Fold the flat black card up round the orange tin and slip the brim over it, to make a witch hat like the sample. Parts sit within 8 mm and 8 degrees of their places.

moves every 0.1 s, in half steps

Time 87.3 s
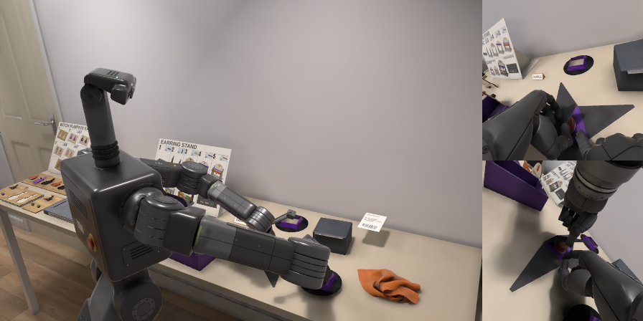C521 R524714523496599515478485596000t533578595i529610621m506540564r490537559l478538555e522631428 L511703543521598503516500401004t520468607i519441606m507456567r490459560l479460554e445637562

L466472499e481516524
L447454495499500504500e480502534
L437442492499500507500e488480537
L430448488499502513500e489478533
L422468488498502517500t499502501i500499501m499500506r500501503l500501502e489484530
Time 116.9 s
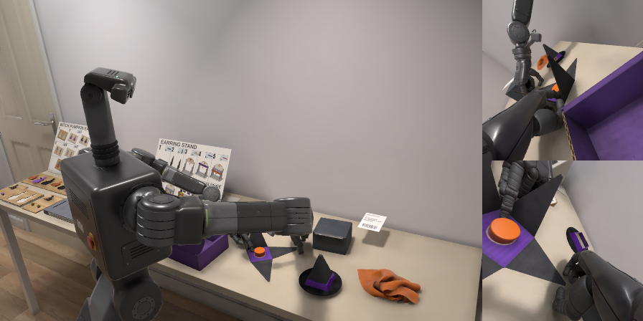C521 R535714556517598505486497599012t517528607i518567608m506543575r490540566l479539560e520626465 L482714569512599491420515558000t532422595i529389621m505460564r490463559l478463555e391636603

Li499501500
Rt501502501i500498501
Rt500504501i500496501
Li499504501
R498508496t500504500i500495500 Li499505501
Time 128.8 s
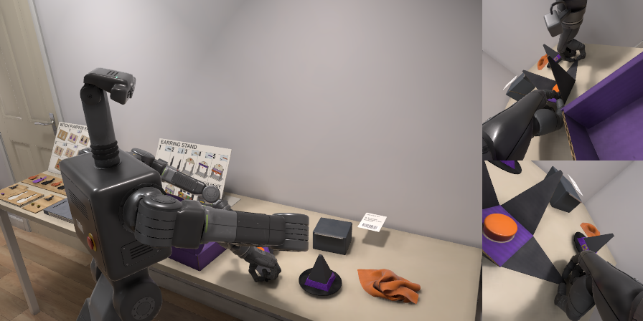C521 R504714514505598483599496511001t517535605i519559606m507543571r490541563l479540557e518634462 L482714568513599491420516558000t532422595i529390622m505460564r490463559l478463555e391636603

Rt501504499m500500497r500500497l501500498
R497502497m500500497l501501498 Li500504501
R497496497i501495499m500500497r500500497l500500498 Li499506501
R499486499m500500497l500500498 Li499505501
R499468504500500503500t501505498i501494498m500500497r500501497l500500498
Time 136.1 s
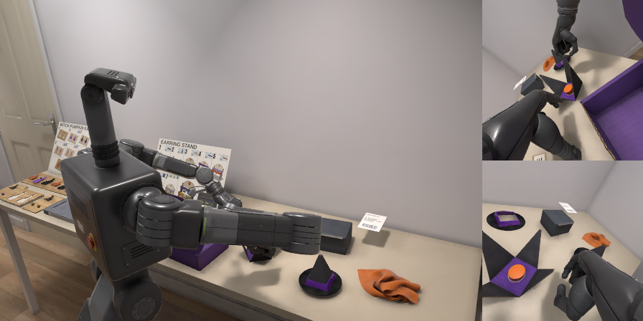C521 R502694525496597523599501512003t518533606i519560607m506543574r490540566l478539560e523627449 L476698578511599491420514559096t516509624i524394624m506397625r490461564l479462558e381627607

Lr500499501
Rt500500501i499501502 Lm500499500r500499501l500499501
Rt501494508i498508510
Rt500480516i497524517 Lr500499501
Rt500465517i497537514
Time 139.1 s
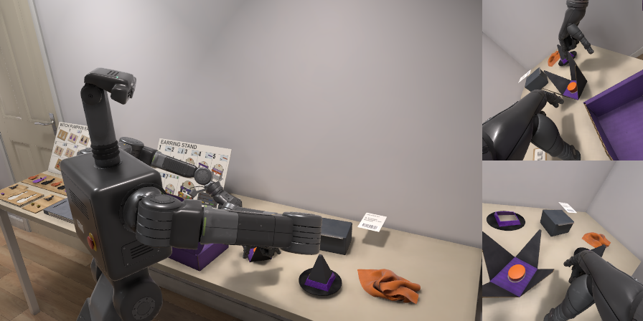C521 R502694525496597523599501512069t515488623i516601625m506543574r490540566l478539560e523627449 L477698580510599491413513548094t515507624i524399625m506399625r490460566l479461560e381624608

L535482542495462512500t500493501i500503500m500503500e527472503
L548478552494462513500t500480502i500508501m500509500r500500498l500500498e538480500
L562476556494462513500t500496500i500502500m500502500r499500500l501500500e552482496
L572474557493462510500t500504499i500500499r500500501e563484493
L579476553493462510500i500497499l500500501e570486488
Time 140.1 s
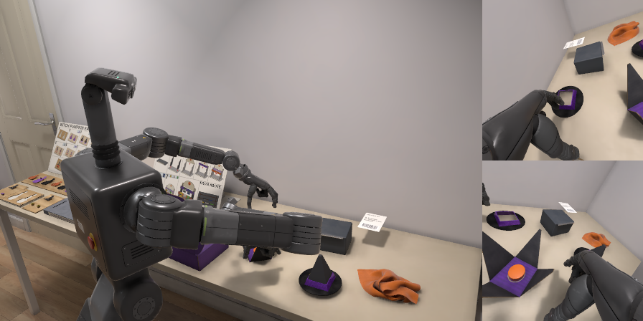C521 R502694525496597523599501512069t515488623i516601625m506543574r490540566l478539560e523627450 L507690601502598482401500485084t515503624i523403625m506404625r490460566l478461560e409616603

L559494510497460500500
L556498507496460499500
L550502505496460499500
L545502503497458497500
L540506501497458497500e548490468
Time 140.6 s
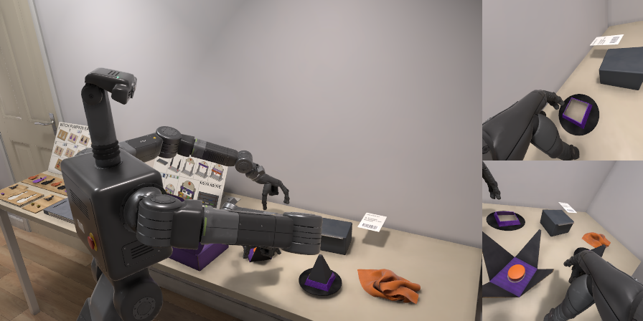C521 R502694525496597523599501512069t515488623i516601625m506543574r490540566l478539560e523627449 L520690603508598480410498456084t515503624i523403625m506404625r490460566l478461560e421614596

L535508500497460497500
L531510499499460499500
L528512499500458497500
L524514497500458497500
L521516498500458494500
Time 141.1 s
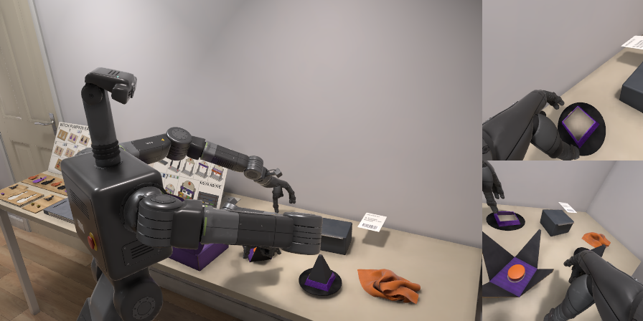C521 R502694525496597523599501512069t515488623i516601625m506543574r490540566l478539560e523627449 L529693603517597483432499426084t515503624i523403625m506404625r490460566l478461560e432615588

L515516498498460496500e527528470
L510518498500462497500
L503524500499470499500
L500528500500480497500
L497520500
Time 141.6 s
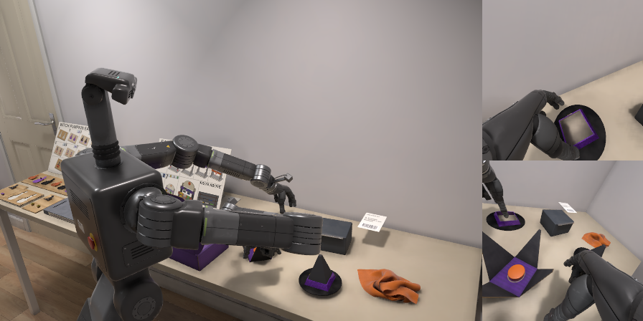C521 R502694525496597523599501512069t515488623i516602625m506543574r490540566l478539560e523627450 L532699603523597488455500411084t515503624i523403625m506404625r490460566l478461560e437621582

L497508497500496500500
L499498499
hold
hold
hold
L496514496
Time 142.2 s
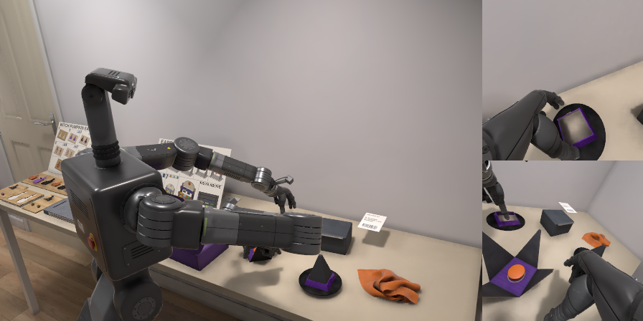C521 R502694525496597523599501512069t515488623i516602625m506543574r490540566l478539560e523627449 L532700603523597488457500410084t515503624i523403625m506404625r490460566l478461560e437622581

L495530493500498500500
L495542493
L497536497
L496524499
L497508500
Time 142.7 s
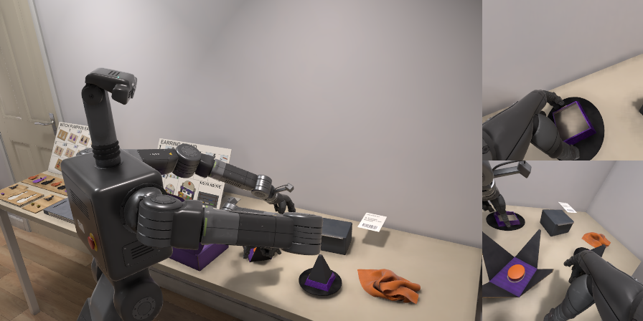C521 R502694525496597523599501512070t515488623i516602625m506543574r490540566l478539560e523627449 L532708602523597488457499409084t515503624i523403625m506404625r490460566l478461560e438628578

hold
Lt500497500i500504500m500503500
Lt500491500i500509500m500509500
Lt500487500i500513500m500512500
Lt500492500i500505500m500507500
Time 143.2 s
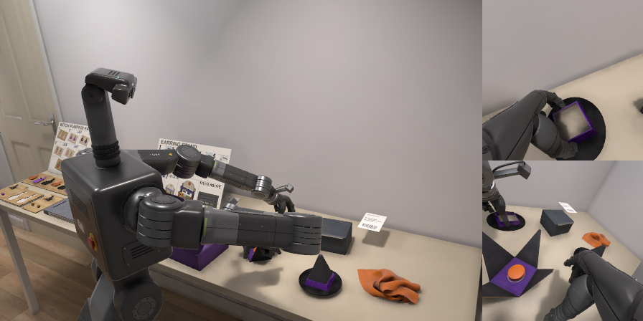C521 R502694525496597523599501512070t515488623i516602625m506543574r490540566l478539560e523627449 L532708602523597489458500409067t515495624i523413625m506412625r490460566l478461560e438628578

Lm500501500r500500499l500500499
Lt500492501i500502501m500502500r500500497l501500497
Lt500489501i500504501m500504500
Lt500490500i500505500r500500497
Lt500489500i500507500m500507500r500500497l501500497
hold
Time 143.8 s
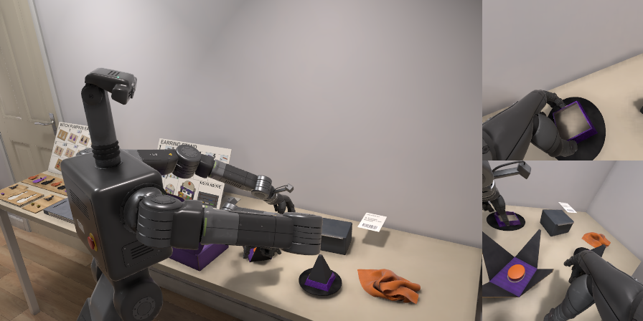C521 R502694525496597523599501512070t515488623i516602625m506543574r490540566l478539560e523627449 L532708602523597489458500409066t515494625i524413626m506412625r490460562l479461556e438628578

Lr500500497
Lm500506499r500500497l500500498
hold
Lr499499497l500500498
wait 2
Li499505500r500499499l500499499
hold
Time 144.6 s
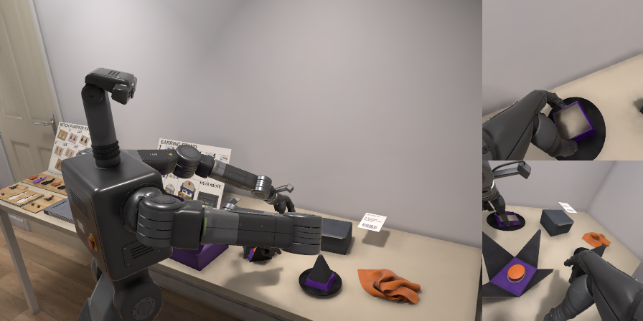C521 R502694525496597523599501512070t515488623i516602625m506543574r490540566l478539560e523627449 L532708602523597488457499409066t515494625i524413626m506412625r490459557l478460552e438628578

hold
Lr500498499l500499499
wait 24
L499482499
L499464499
L497446500501510499500
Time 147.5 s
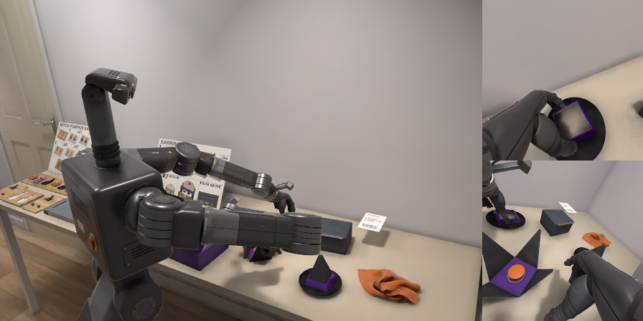C521 R502694525496597523599501512070t515488623i516603625m506543574r490540566l478539560e523627449 L532706602523597489458500409066t515494625i523413626m506412625r490457556l478459551e438626579

L497446500501520499500e483458531
L496450502500530497500
L499458501499532499500
L499468501499530501500
L500472500500526500500
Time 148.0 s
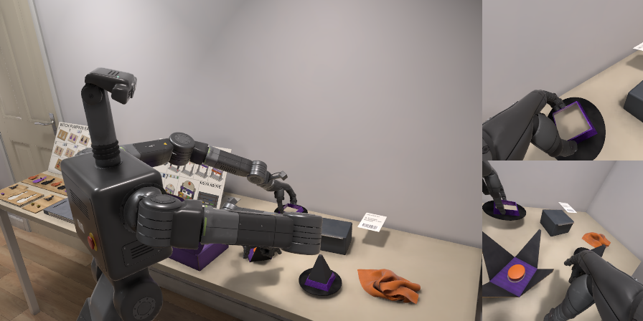C521 R502694525496597523599501512070t515488623i516603625m506543574r490540566l478539560e523627449 L532695602520596483437500422066t515494625i523413626m506412625r490457556l478459551e433618586

L500482500500516500500
hold
hold
Lt501489500l500499500
hold
hold
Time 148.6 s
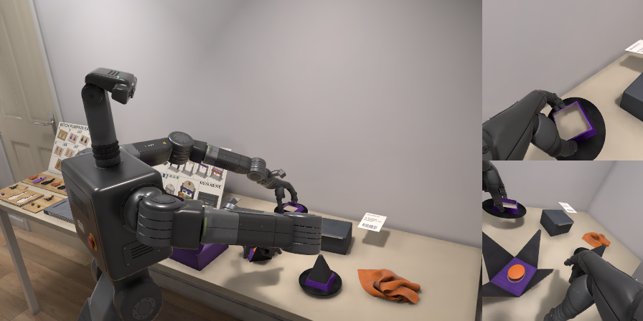C521 R502694525496597523599501512070t515488623i515604624m506543574r490540566l478539560e523627449 L532693602520596482434500425066t515494625i523413626m506412625r490457556l478458551e432618587

hold
L496498499
hold
hold
hold
hold
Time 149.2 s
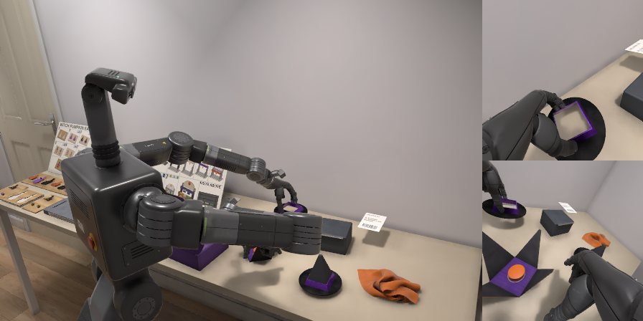C521 R502694525496597523599501512070t515488623i515604624m506543574r490540566l478539560e523627449 L532694602520596482434500425066t515494625i523413626m506412625r490457556l478458551e432618587

R497492500e492528485 L497492497e493516502
R496478502e471574460 L498478496e480540501
R497464500e446604443 L497462497e474554493
R500456497e425604446 L496452502e478552480
R501458496e412594457 L496458502e487546469
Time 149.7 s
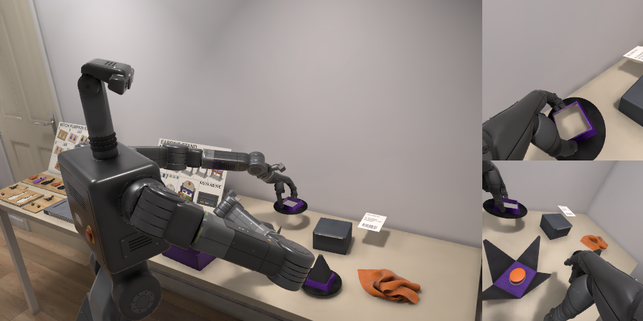C521 R502688525496597523599501512070t515488623i516604624m506543574r490540566l478539560e515643441 L532687602519597482433500425066t515494625i523413626m506412625r490457556l478458551e428626587

R500472497e404594472 L497472500e497546462
Re414584484 Le500544467
L499496501
hold
hold
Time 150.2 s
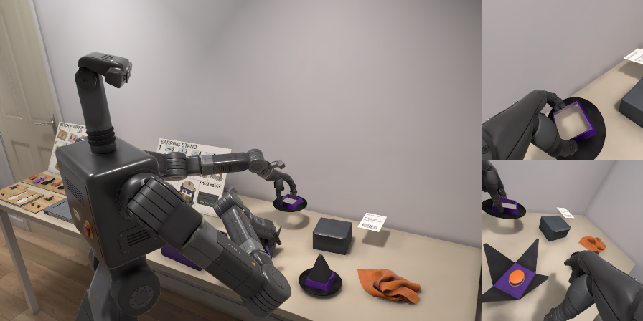C521 R502684525496597523599501512070t515488623i516604624m506543574r490540566l478539560e500658437 L531684603519597482434500425066t515494625i523413626m506412625r490457556l478458551e427633581

R499498499
R499498499
hold
hold
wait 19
R507498501505492507500t500510502i499496501 L488488489504512496500
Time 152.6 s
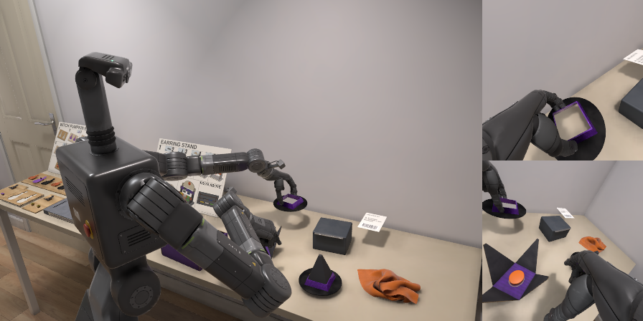C521 R502685525496597523599501512070t515488623i515604624m506543574r490540566l478539560e500657437 L532684602520596482433500425066t515494625i523413626m506412625r490457556l478458551e427633581

R517496502509484514500i499490501 L473478479507522490500
R526496502514478521500t500509501i500488500 L450464463512528484500
R527494503517476523500t500505500 L434452448513530480500t499489499i500505500m499505500
R529494504518474525500t500504500i500498500 L419448437513532477500
R529494504518474525500t500505500i500499500 L415452436509534478500
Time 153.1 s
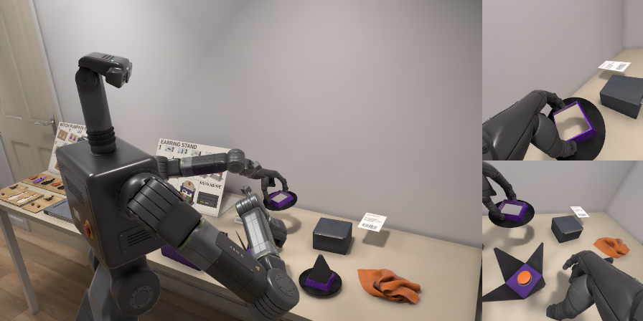C521 R508684527474591531593516532052t515500624i515591625m506543574r490540566l478539560e503653427 L519675592530594486419518444066t514494624i524413626m506412625r490457556l478458551e408639591

R530498506518474525500i500495501m500500499 L415462439505536483500
R529500507520476523500t500502500i500499500m500501500 L422470446501538487500
R529502510522476523500m500501500 L430482452494540492500
R526502510524478522500m500500501 L439494460491540498500e441468530
R522508512528480520500 L447502466489540503500
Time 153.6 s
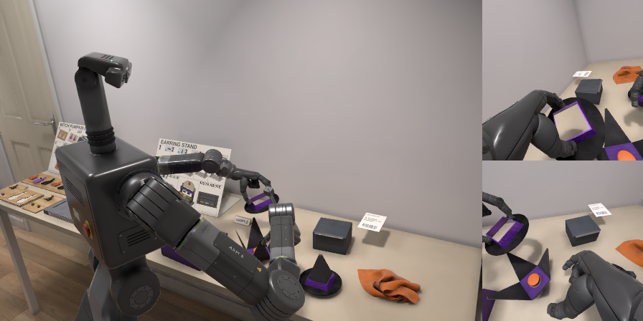C521 R514684529450578538581526553049t515503624i515590626m506544574r490540566l478539560e506649420 L501670579532592475407524472066t514494624i524413626m506412625r490457556l478458551e387638598

R519516512532484515500 L455508470489540506500t502489500m500506500
R512526514537492510500 L463514472486540509500
R505532515538498505500 L471516476486540512500
R495538514540506501500 L475516480488540513500
R491540513538510497500 L478514480491540513500
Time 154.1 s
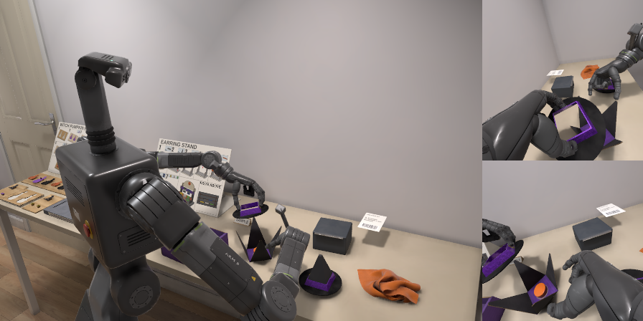C521 R516691534444560557577513562049t515503624i515590626m506544575r490540566l478539560e500653416 L493674573512590459401514502066t515494624i524413626m506412626r490457556l478458551e385632601

R485540511538510497500 L482514481492540512500
R485534511534508498500 L488512484492540509500
R482528514521506500500 L494514489492532506500
R478518518 L497518494494524503500
R481506515
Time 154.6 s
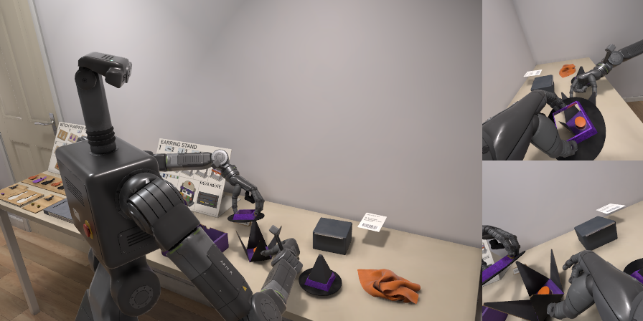C521 R512697538447548570580500560049t515503624i515590626m506544575r490540566l478539560e492660417 L490678570495588452404510527066t515494624i524413626m506412626r490457556l478458551e393635599

R489500506 L497504500500506500500
Lt499489500
L499498499
hold
hold
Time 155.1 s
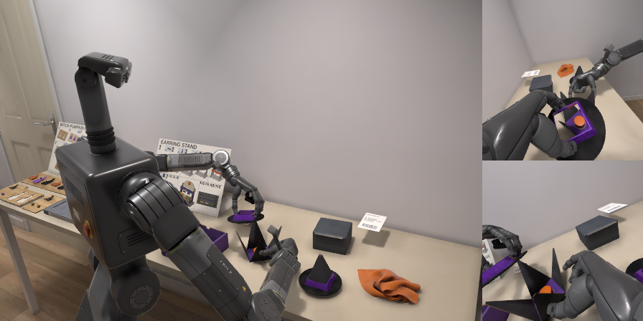C521 R511698538447548570580500560049t515503624i515590626m506544575r490540566l478539560e492660417 L490678570495588452405510529066t514494624i524413626m506412626r490457556l478458551e394635598

R499498504501496499500 L497508500501498499500
R499498507501494499500 L497518500
R499498510500492500500 L497524500503498497500
R498498509500494500500 L500520497
R496498510500496500500 L498508485
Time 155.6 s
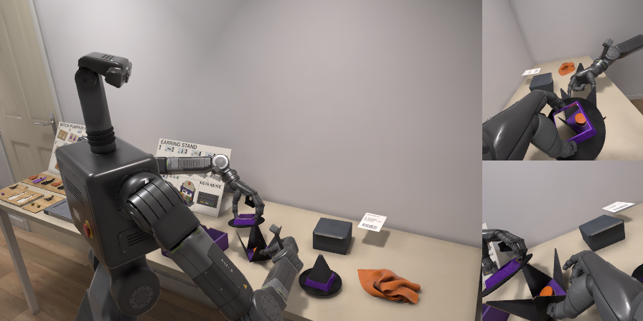C521 R511698540444548568577500563049t515503624i515590626m506544575r490540566l478539560e493661419 L491683570496589454404511528066t514494624i524413626m506412626r490457556l478458551e393637597

R496498510500496500500 L496496466
R498498511500496500500 L495488455
R498498511500496500500 L496486453
R498496511500496500500 L496486456
R496498510 L497488462500500497500t502489500
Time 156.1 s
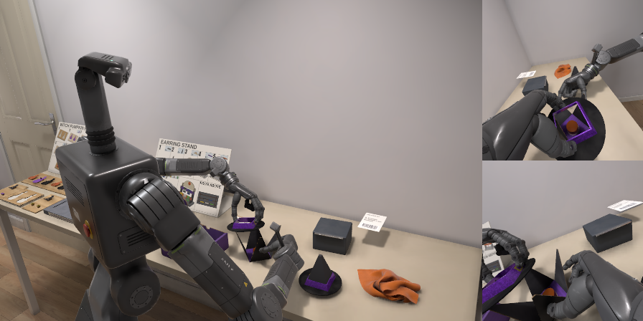C521 R511697543442548566575500566049t515503624i515590626m506544575r490540566l478539560e493661423 L490681560496589454404511528066t514494624i524413626m506412626r490457556l478458551e392637597

R496498507500496500500 L494494473505500491500
R497498503500496500500 L492502485509498484500e476498505
R499496501501494499500 L490504493513498480500e471498506
R497498500 L493504496513496480500
R493498502500494500500 L507500493508488485500
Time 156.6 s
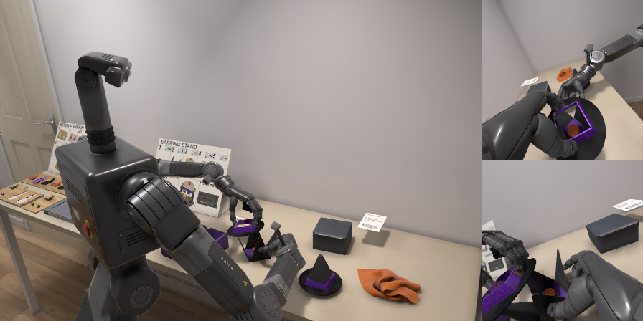C521 R510698544440548564573500569049t515503624i515590626m506544575r490540566l478539560e493662425 L489681557509592462406521527066t516494624i524413626m506412626r490457556l478458551e387637598

R492498503500494500500 L524498489498480493500
R490496505500492500500 L536494484493472499500
R487498505500492500500 L542494481490468502500t499489500m501505499
R487498505500490500500 L546490479489466501500
R486498506500490500500 L543488480489468501500
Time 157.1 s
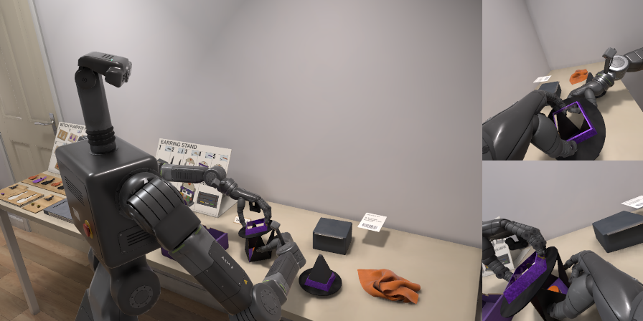C521 R507698545435548559568500574049t515503624i515590626m506544575r490540566l478539560e493662427 L499680553520589459403523502066t515494624i524413626m507412626r490457556l478458551e390640596

R489498506500492500500 L537488483490470499500
R489498503500492500500 L529490486492474500500
R493498502 L518500492
L507510495497494500500
L500516500
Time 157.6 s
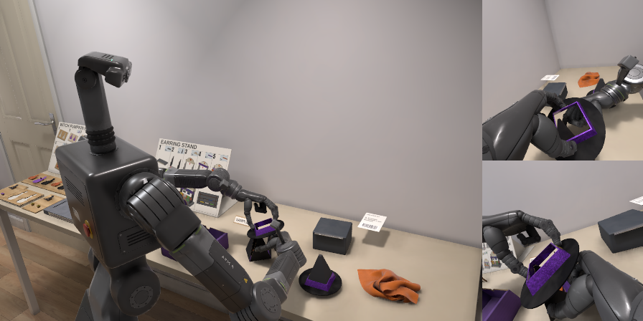C521 R506698546433548556564500577049t515503624i515590626m506544575r490540566l478539560e493662429 L505681551525587458403522487066t514494624i524413626m507412625r490457556l478458551e394645591

L496516499t502489500
L489512503503500500500
L479510508504500504500
L475508513506500505500
L477506514505500507500
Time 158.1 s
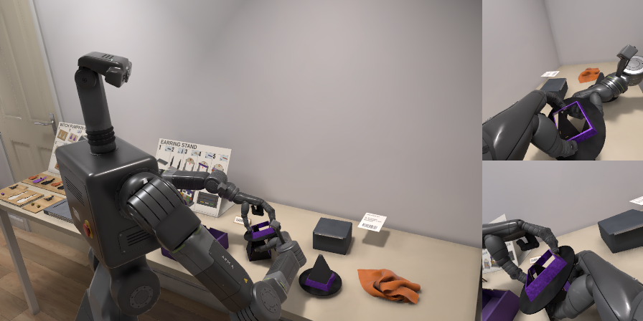C521 R506698546433548556564500577049t515503624i515590626m506544575r490540566l478539560e493662429 L501684553523589460403520488066t516494625i524413626m507412625r490457556l478458551e392646592

L485504508
L492500503
hold
hold
hold
R513490485
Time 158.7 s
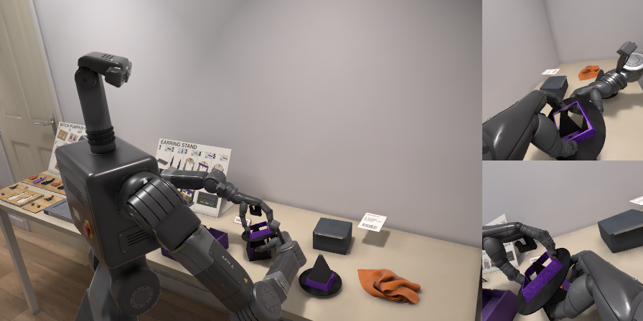C521 R506698546433548556564500577049t515503624i515590626m506544575r490540566l478539560e493662429 L500684554522589461402518488066t516494625i524413626m507412625r490457556l478458551e390645592

R531482472e516486479
R549472458
R553462454 L499498499501500501500
R553450454 L497498503506500508500
R549444458 L496502504512502516500
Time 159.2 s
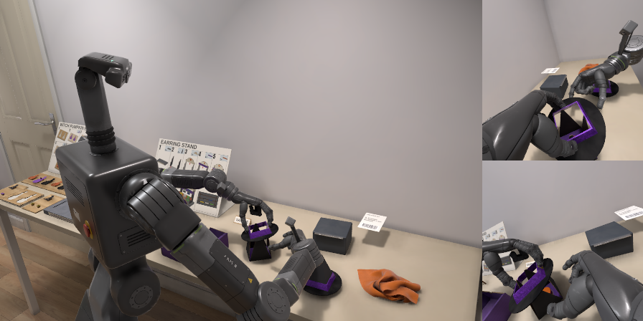C521 R518689536433548557564500576049t515503624i515590626m506544575r490540566l478539560e498658423 L500684554519591463402516488066t516494625i524413626m507412625r490457556l478458551e391645593

R539448466 L495506509518502525500
R530458473 L495512509518502527500
R516474485 L493528507514502521500
L494544503508500512500
L496554502504500504500e505510491
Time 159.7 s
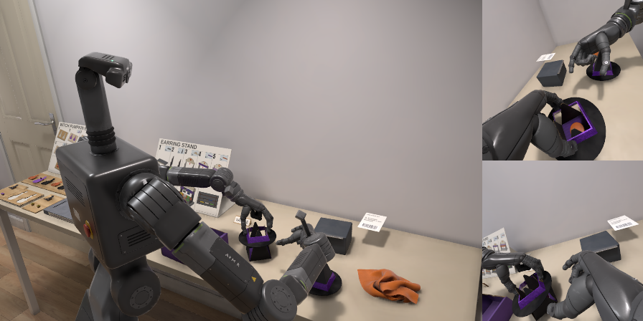C521 R524683532433548557564500577049t515503624i515590626m506544575r490540566l478539560e501653419 L498692556503596473400500490066t516494625i524413626m507412625r490457556l478458551e397643592

L497554500
L497546500
R497498500 L499540499
L499530499
L497524500
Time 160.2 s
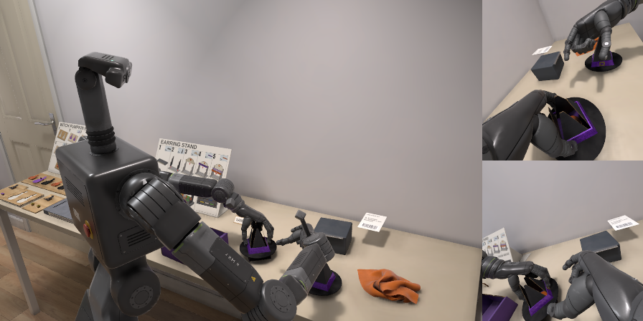C521 R523683532433548557564500577049t515503624i515590626m506544575r490540566l478539560e501654419 L498702556503596473400500490066t516494625i524413626m507412625r490457556l478458551e398646590

L497520500
L497518500
L497512500
hold
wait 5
R496498502
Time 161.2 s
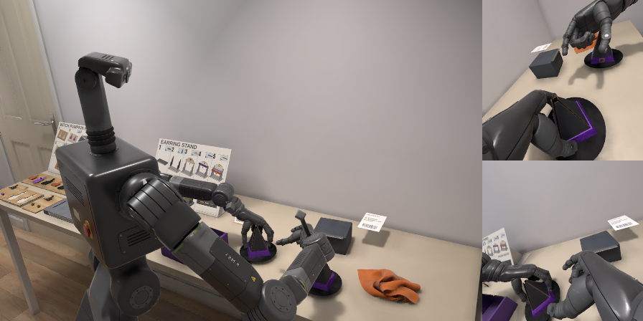C521 R523683532433548557564500577049t515503624i515590626m506544575r490540566l478539560e501654419 L498705556503596473400501490066t516494625i524413626m507412625r490457556l478458551e398647589

Lt499489500
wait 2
Lt500492500i499504500m500504500
Lt500497500i500501500m500501500
Lt500501500i500499500m500499500
Lt500501500i500499500m500499500
Lt500502500i500498500m500498500
Lt500502500i500497500m500497500
Lt500506500i500494500m500494500r500501501l500501501
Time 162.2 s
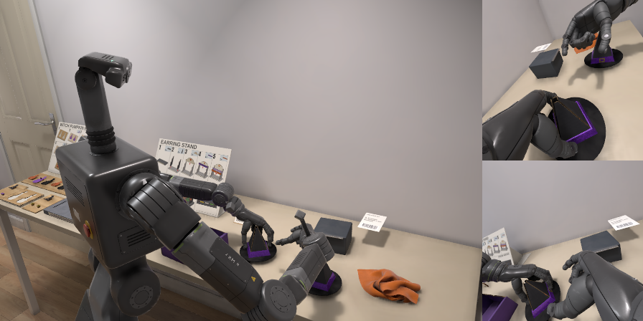C521 R523683532433548557564500577049t515503624i515590626m506544575r490540566l478539560e501654419 L498705556503596473400501490071t515496625i524411626m507409626r490457556l478458551e398647589

Lr500501502l501502504
Li500496500r500502506l500501503
Lr500501504l501502505
L499494501l500500503
L497472506r500502503l500500503
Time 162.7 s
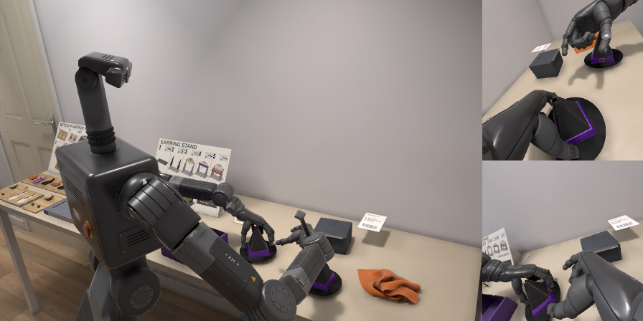C521 R523683532433548557564500577049t515503624i515590626m506544575r490540566l478539560e501654419 L498705556503596473400500490082t515502625i524405626m507405626r490459561l478460556e398647589

L498446514r500502503l500500502
L495424520r500501503
L494414524r500500502
L496406526l501500501
L496406526r500499501
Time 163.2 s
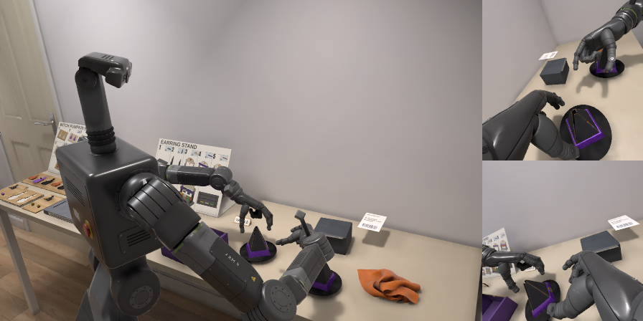C521 R523683532433548557564500577049t515503624i515590626m506544575r490540566l478539560e501654419 L498688561503596473400501490082t515502625i524405626m507404626r490461565l478460558e396640594

L497418521r500499501
L497434516l500501501
L498460509e502476513
L496482504
hold
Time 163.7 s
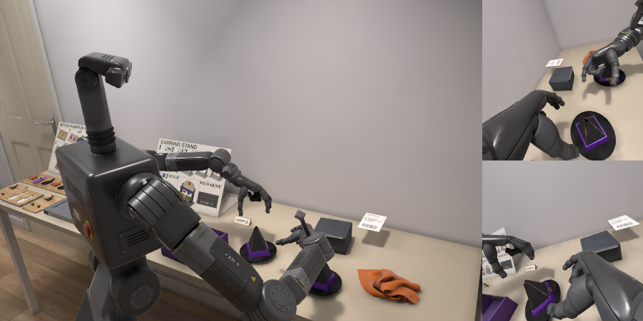C521 R523683532433548556564500577049t515503624i515590626m506544575r490540566l478539560e501654419 L497675565503596473400501490082t515502625i524405626m507404626r490460566l479461560e396634598

hold
L499498499
hold
hold
hold
